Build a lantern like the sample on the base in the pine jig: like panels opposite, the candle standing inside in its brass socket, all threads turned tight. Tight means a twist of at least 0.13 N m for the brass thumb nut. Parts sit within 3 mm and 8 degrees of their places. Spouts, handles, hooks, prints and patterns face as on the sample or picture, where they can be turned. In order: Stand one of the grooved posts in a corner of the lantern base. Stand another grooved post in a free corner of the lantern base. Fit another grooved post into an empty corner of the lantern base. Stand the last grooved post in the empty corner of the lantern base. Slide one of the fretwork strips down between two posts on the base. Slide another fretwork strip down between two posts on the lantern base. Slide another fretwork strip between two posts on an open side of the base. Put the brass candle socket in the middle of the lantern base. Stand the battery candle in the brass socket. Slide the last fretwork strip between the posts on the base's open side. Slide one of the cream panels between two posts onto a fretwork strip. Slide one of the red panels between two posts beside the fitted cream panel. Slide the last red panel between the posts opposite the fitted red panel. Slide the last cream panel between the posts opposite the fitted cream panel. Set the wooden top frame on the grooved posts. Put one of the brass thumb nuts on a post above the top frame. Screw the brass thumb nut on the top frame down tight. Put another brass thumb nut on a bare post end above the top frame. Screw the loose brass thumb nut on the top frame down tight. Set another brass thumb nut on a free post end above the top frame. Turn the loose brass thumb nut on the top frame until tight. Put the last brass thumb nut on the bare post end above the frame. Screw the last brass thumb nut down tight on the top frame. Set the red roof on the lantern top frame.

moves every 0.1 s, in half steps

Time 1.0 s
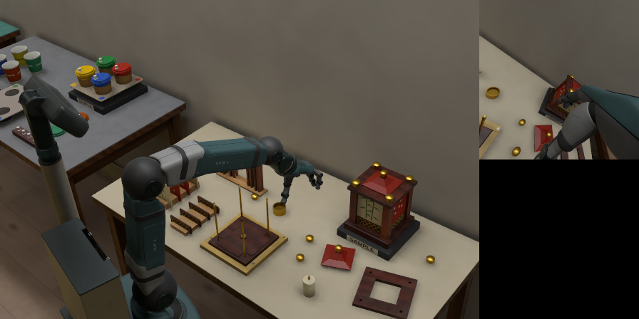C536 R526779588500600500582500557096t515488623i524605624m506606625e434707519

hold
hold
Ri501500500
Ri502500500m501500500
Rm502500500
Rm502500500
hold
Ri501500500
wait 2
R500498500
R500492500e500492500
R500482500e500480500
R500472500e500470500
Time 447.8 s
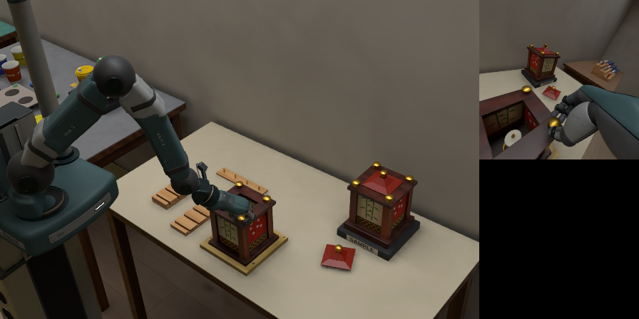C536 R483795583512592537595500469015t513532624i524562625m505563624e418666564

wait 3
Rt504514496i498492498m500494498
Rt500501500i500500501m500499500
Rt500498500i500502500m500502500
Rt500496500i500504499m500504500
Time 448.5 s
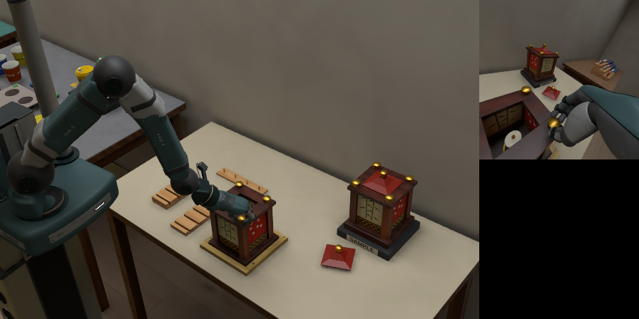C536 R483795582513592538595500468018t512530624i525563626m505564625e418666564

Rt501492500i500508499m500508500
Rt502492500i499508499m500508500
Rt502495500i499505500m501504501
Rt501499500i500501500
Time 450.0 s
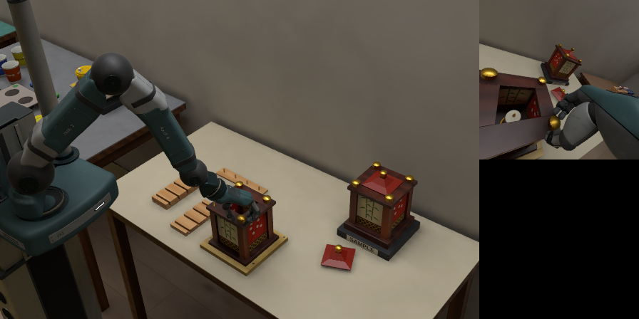C536 R483796583500600509600499507033t515523624i524571625m506571625e416664565

R499498506466452495500
R497500506469454491500
R497500506469454487500
R495500505468452485500t500505500i500495500m500494500
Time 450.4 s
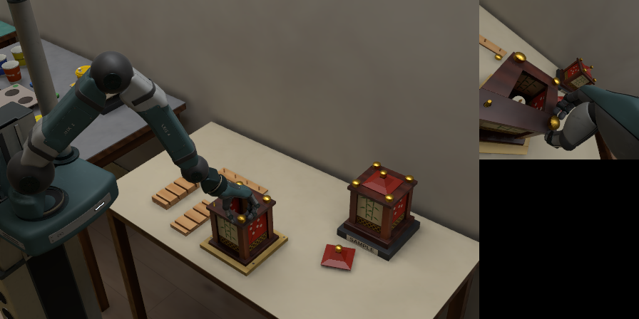C536 R483795583507599486591499541033t515523624i524571625m506571625e416664567

R493500505466452481500t500511500i500489500m500488500
R493500505469454479500t500508501i500492501m500492500
R495500503482472485500t500507498i499498499m500497498
R498500500496494497500t501515495i498494497m499494496
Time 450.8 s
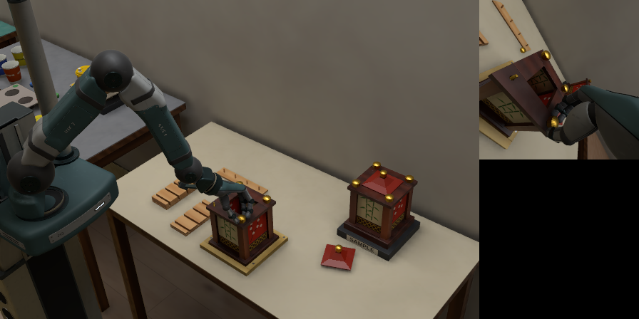C536 R483795583526592471575500566019t515530625i524565626m507564626e416664568

R500500498509514507500t503525489i498488495m499488494
R502500498518526513500t503526489i498487495m499488494
R504498499522530515500t503526489i498485495m500486494
R504498499522532515500m500487495
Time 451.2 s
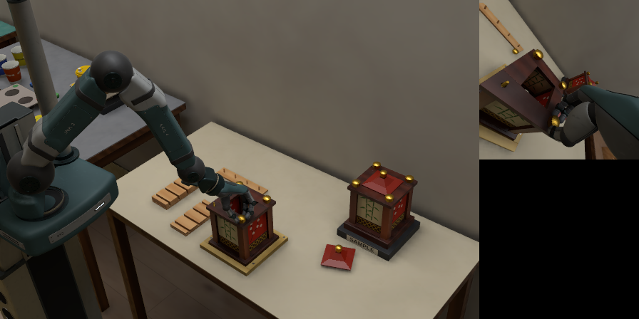C536 R483795583517596476583499556016t515533623i524564624m506563624e416664568

R505498497521532511500t503523492i498488497m500488496
R503498496521532509500t503518494i498492498m500491497
R503500496521532509500t505520493i498491497
R503500494521532507500t506523492i498490497m499489496
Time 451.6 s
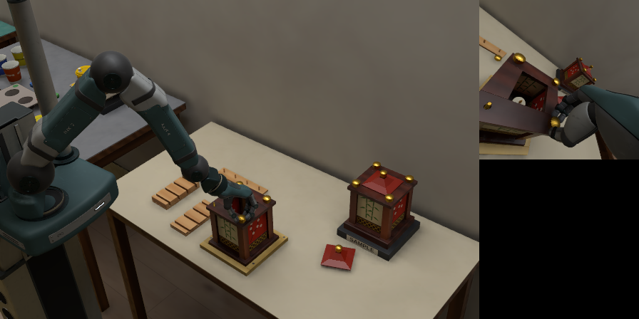C536 R483795583505599489593500536016t512532623i524562625m507563625e416664567

R501500494521532505500t508526490i498489496m499487495
R501500494521532505500t508527489
R501500494521532505500i498488496
R499500494522532503500t509527489
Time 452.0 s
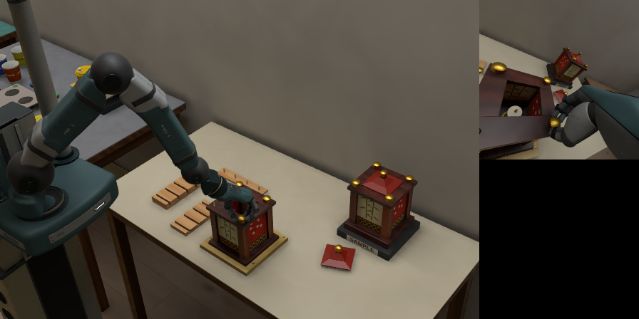C536 R483795583499600506599500510015t511532623i524562625m507563624e416664565

R499500494522532501500
R499500494522532499500
R499500494525532498500
R499500494525532498500
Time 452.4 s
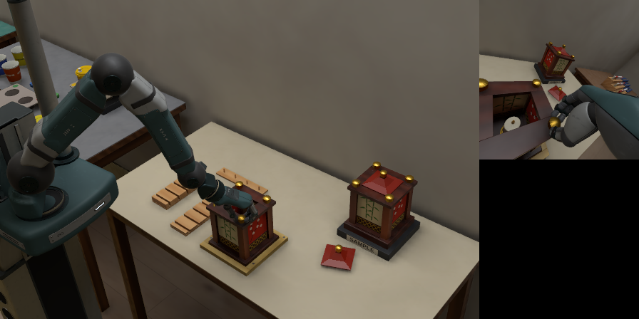C536 R483795583503597523599499488015t511533623i524562625m507563625e417665564

R497500493527532496500t510527489i497488495m499486494
R497500493525530494500
R499500496517518496500
R498500498506508499500t512527488
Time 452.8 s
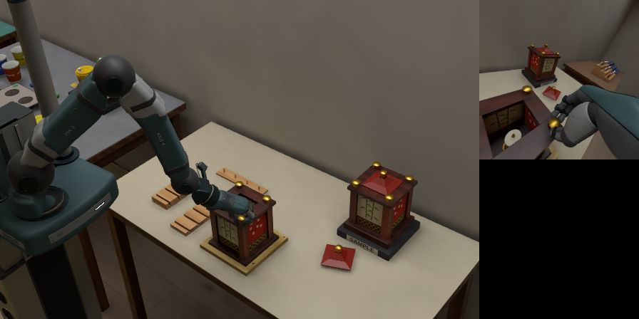C536 R483795583513592537595499469014t510533623i524561624m506563625e418665564

hold
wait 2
Rt507514496i499494498m499493498
Rt500500501i500499500m500499500
Rt500498500i500502500m500502500
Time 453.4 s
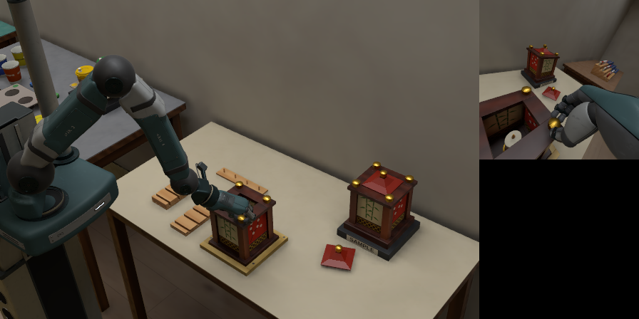C536 R483795582513592537595499469016t510531624i524562625m506564625e418665564

R500502498t500496500i500504500m500504500
Rt502492500i500508500m500508500
Rt504492500i499509500
Rm500503500
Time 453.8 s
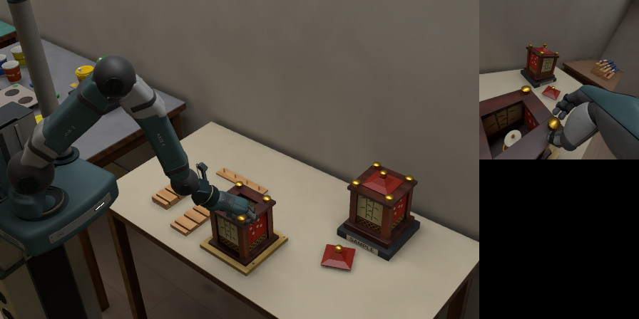C536 R483795582513592538595500468032t513523624i524570625m506571625e418666564

Rt503498501i500502501
hold
hold
Ri500499500
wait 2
R502500502483482504500
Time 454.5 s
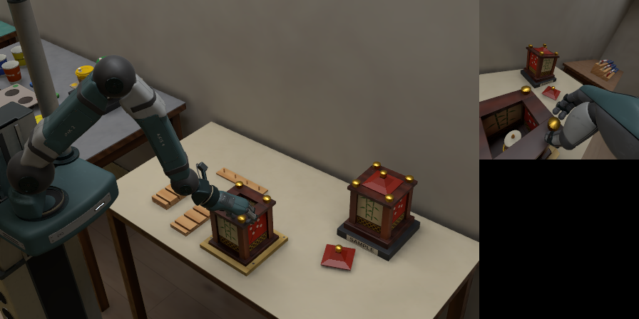C536 R483795582513592538595500468033t515522625i524571626m506571625e418666564

R503500505467462507500
R503498507461454506500
R501498506463452505500
R501500506465454501500
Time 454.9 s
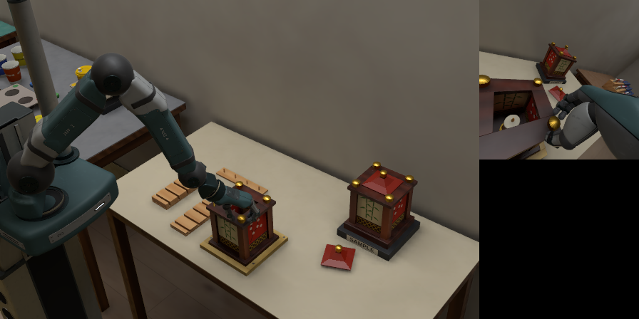C536 R483795583501599515600500499033t515522625i524571626m506571625e416664565

R501500506466454497500
R499500508469452493500
R497500508469452491500
R495500505469452487500
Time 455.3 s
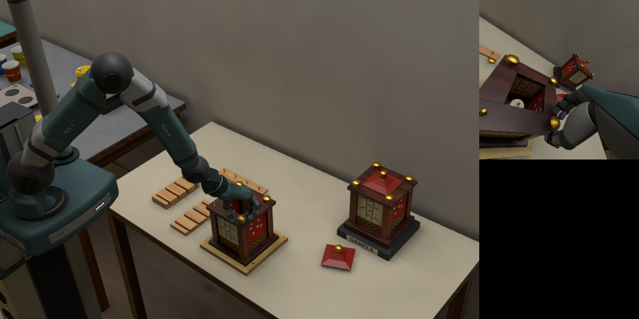C536 R483795583503600491595500533033t515522625i524571626m506571625e416664566

R495500505468454485500t501507500i500493500m500495501
R495500505468452481500t501512500i500489500m500489501
R493500505469454479500t501504499i499498499m500499499
R495500503480472485500t501513496i499494498m500495497
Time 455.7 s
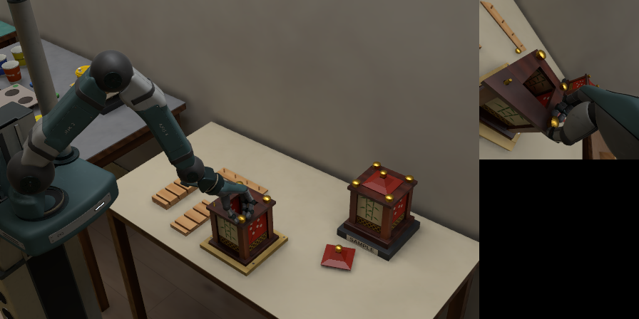C536 R483795583522593472578500563020t516530625i524565626m506565626e416664568

R498500500495494495500t502521492i498489496m500492495
R502498498509514507500t502525491i498486496m499488496
R504498499518526515500t501519494i498489497m499492498
R505498497522530515500
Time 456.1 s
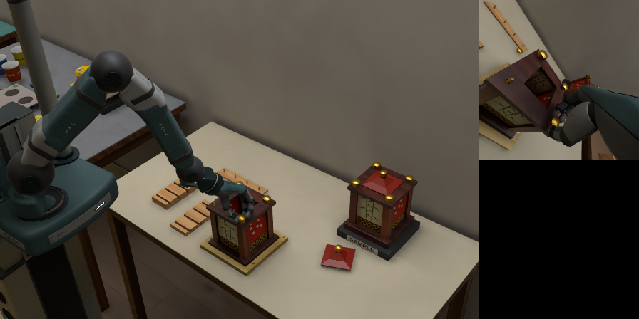C536 R483795583518595475581500559016t515532624i524563625m506563624e416664568

R505500497520532513500t502519493
R505500497521532511500t503521492i498489497m500492497
R505500495521532509500t505524491i498488496m500490496
R503500494521532509500t506527489i498487495m500489495
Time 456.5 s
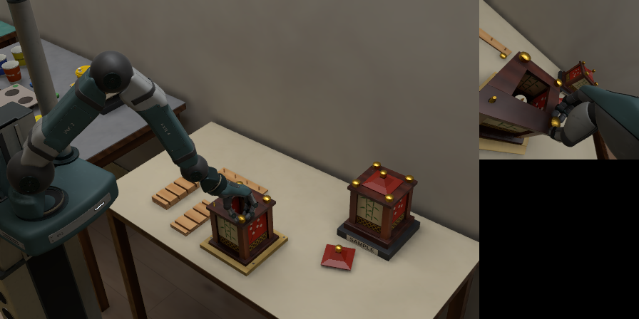C536 R483795583507599485591500542015t513532623i523562625m506563624e416664567

R503500492521532507500t507528488
R503500492521532507500
R501500492521532505500t510528489
R501500492522534503500
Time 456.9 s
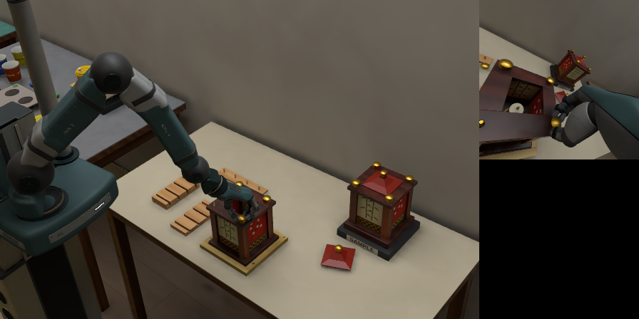C536 R483795583500600500598500520014t510533623i524561625m506564624e416664566

R501500490524534503500
R501500490524534501500t512527489m499487496
R499500490524532499500
R499500490525532498500t513527488
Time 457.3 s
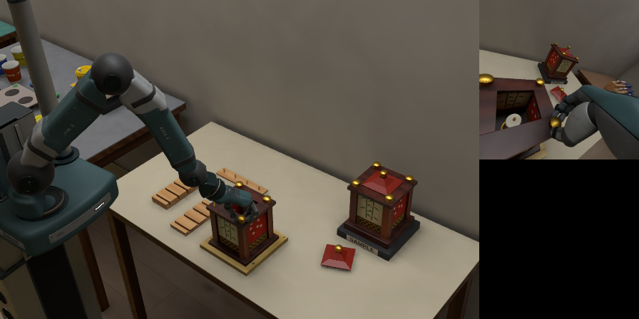C536 R483795583501598519600500494014t510533623i524561625m506564624e416665565

R499500490525532498500
R497500492527532496500t515527488m499487495
R497500492527530494500
R499500494519520497500
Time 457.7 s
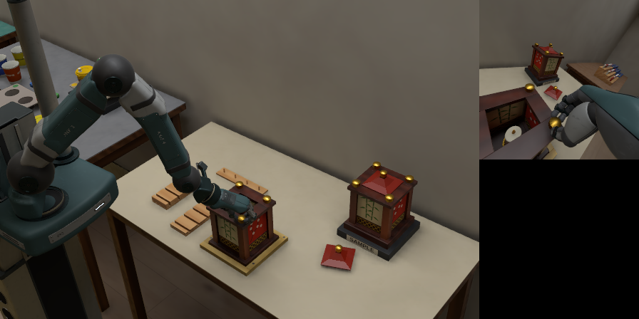C536 R483795583509594533597500474014t509534623i525562625m506564624e417665564

R501500496508510499500t516526489i497486495
hold
Rt518526489
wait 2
Rt510514496i498493498m500493497
Rt499500500i500499500m500499500
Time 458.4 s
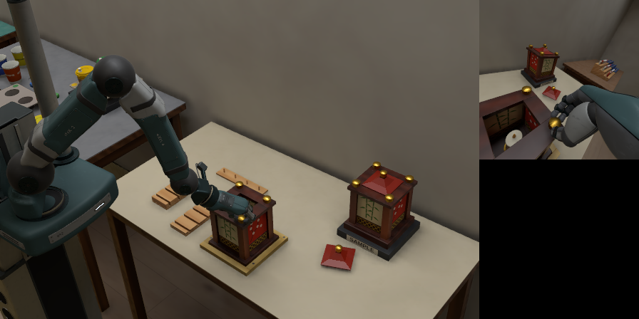C536 R483795583513592538595500468014t509534623i525561625m506564624e418666564

Rt500498500i500502500m500502500
Rt501496500i500504500m500505500
Rt504491500i500508500m500508500
Rt507490501i499509500
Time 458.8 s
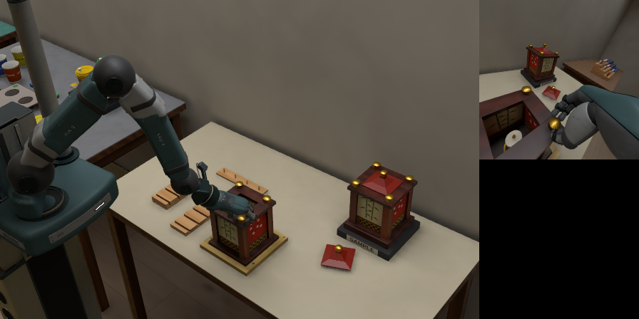C536 R483795583513592538595500468023t509529623i525566625m506569624e418666564

R500500498t506493501i499505500m500502500
Rt504498501m500499501
hold
hold
R500474500
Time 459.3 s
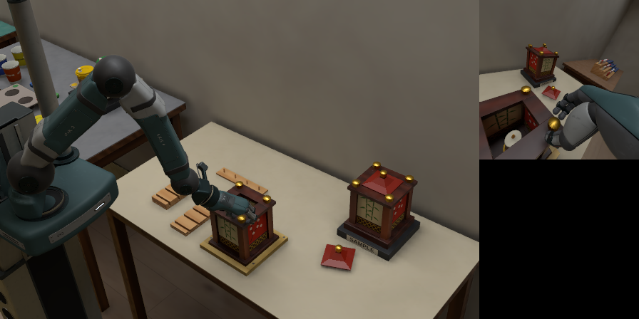C536 R483795582513592538595500468033t515523624i524571625m506571625e418666564

R500448502
R504438513498494498500
R512446530494488497500t500498501i500502501m500502500
R526472558490478497500
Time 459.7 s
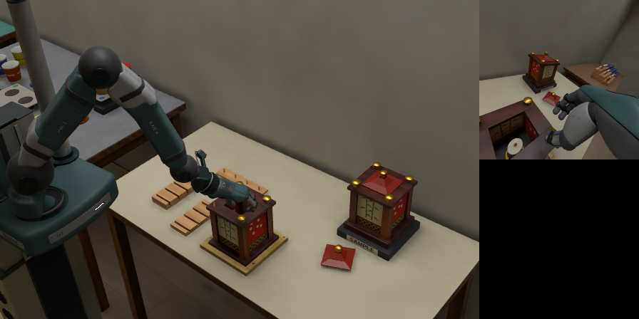C536 R484785584513592537595499470033t515523624i524571625m506571625e410659564

R536498584487470494500t500499500i500501500
R540516599485466492500
R537522604485464492500
R531522608485464490500
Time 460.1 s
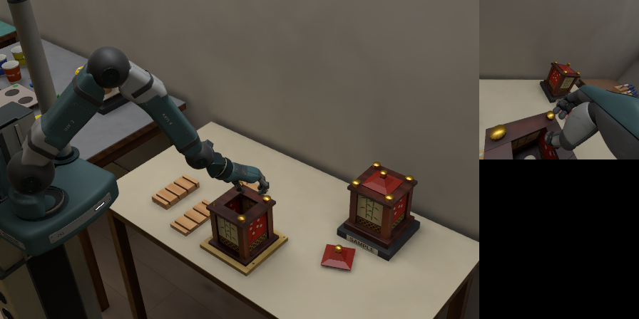C536 R491785601509595530599493492036t515521624i524572625m506573626e414664572

R522522610485464490500
R514524613485464490500
R508524612486464488500
R499522607488466488500
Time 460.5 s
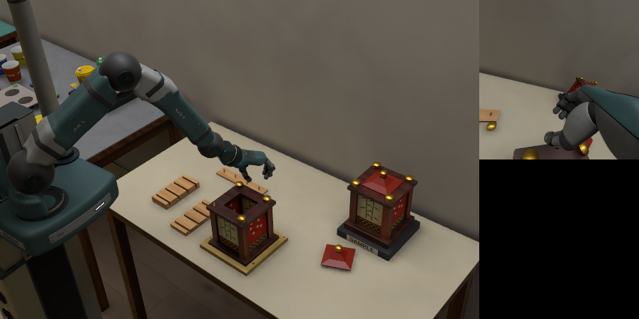C536 R496791626509597521596486523036t515521624i524572625m506573626e418673583

R492520600488468488500
R487522589490470488500
R484528583491474491500
R482546580491476491500
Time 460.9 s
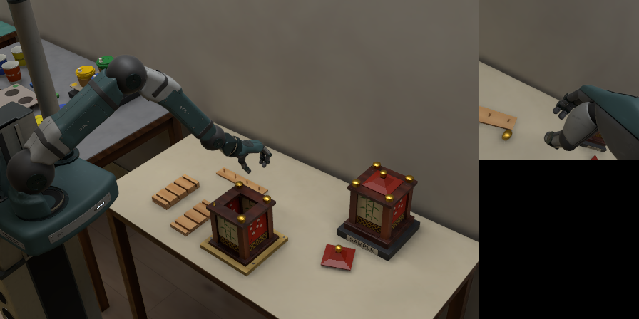C536 R494796645512598515588482545036t515521624i524572625m506573626e418680592

R485568575491476491500
R487590559495482491500
R491600537497490495500
R493604517498496498500
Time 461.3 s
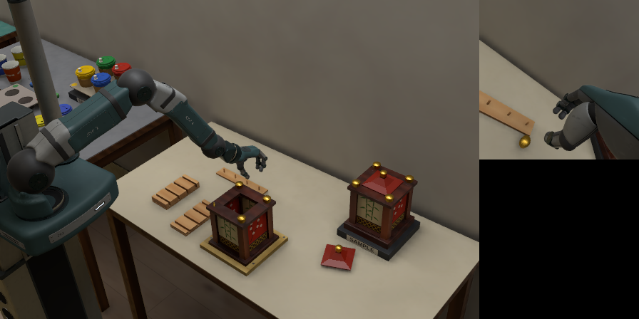C536 R492813657515598511580481557036t515521624i524572625m506573626e421696601

R497598506500498498500
R498572500
R500542500
R500518500
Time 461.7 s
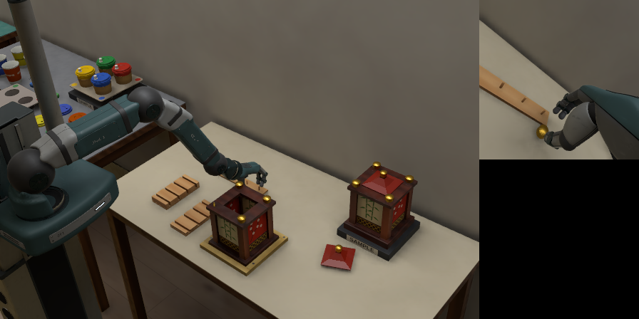C536 R492829658516598511579480558036t515521624i524572625m506573626e424709603

R500506500
hold
hold
hold
R498510498
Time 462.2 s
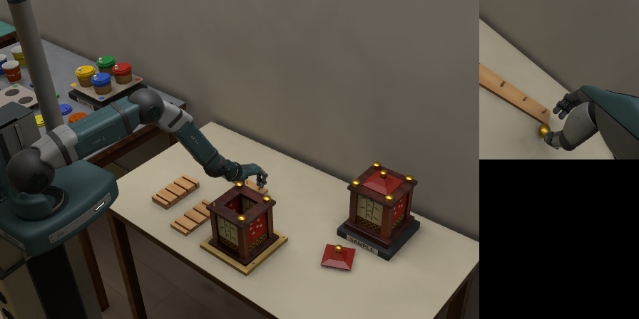C536 R492830658516598512579480558036t515521624i524572625m506573626e424710603

R498520498
R498528500
R500528500
R498524500
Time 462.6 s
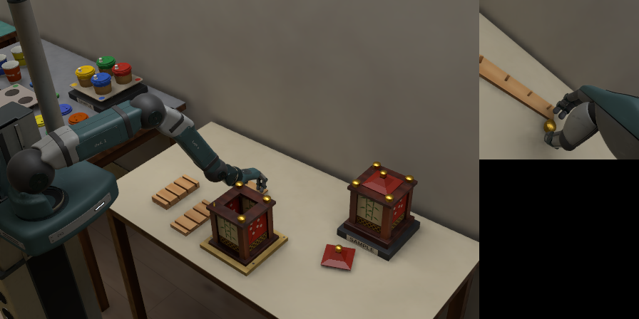C536 R492834658516598512579480558036t515521624i524572625m506573626e424715604

R500514500
hold
R500502500
Rt500506500i500494500m500494500
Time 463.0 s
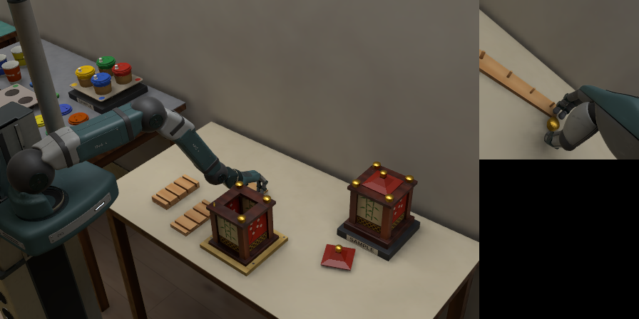C536 R492837658516598512579480558036t515521624i524572625m506573626e424717604

Rt500512500i500488500m500488500
Rt500512500i500488500m500488500
Rt501504499i499498499m500498499
Rt501504498i499500499m500499498
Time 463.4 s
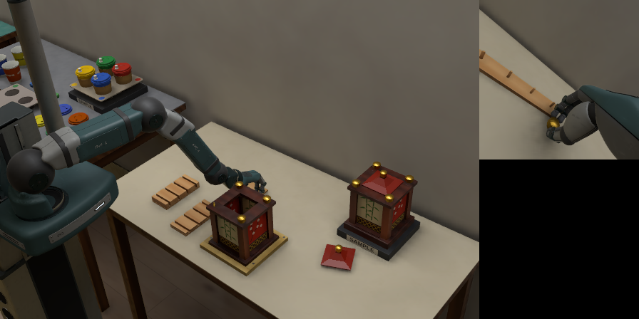C536 R492837658516598512579480558019t515529625i524563626m506563626e424717604

Rt501507498i499498499m500497498
Ri500496500
hold
hold
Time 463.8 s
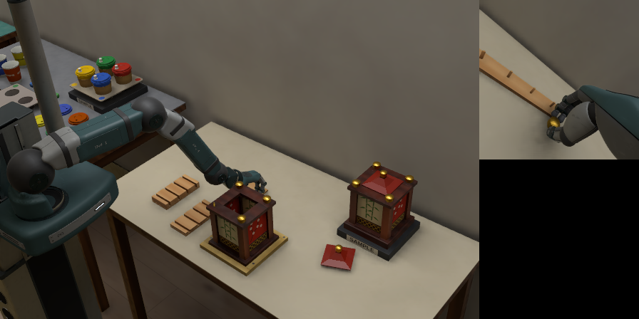C536 R492837658516598512579480558018t515531624i524564626m506563625e424717604

Rt500506499
hold
R500496500
R500476500
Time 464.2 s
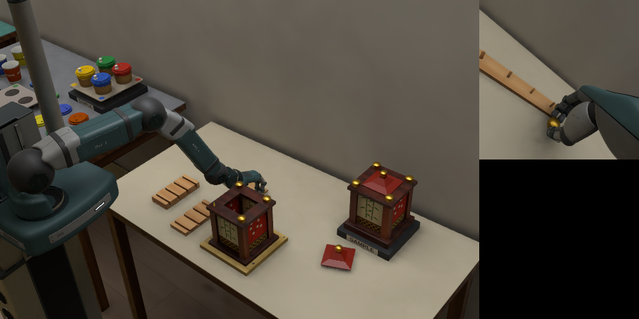C536 R492837658516598512579480558018t515530624i524563626m506563625e424717604

R498452498
R496424497
R493406493
R481402481
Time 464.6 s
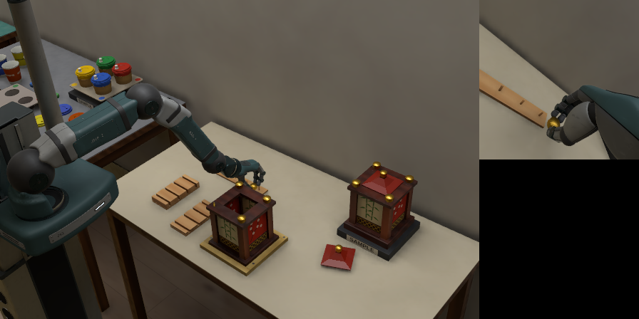C536 R491823657516598512579480558018t515530624i524563626m506563625e423703603

R464410467
R456432457500502500500
R450454452
R447466446500502502500
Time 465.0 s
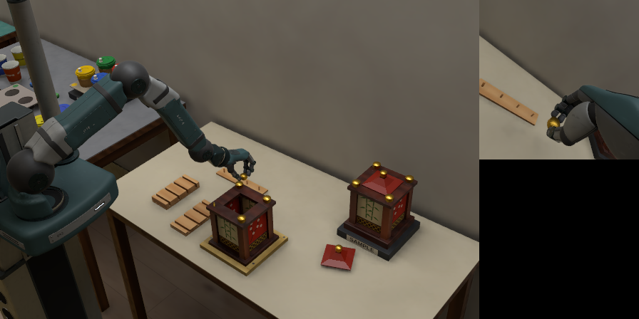C536 R482808649517598512579479557018t515530624i524563626m506563625e418685598

R444466439500504502500
R446462427500506502500
R447460420500506500500
R454460414500508500500
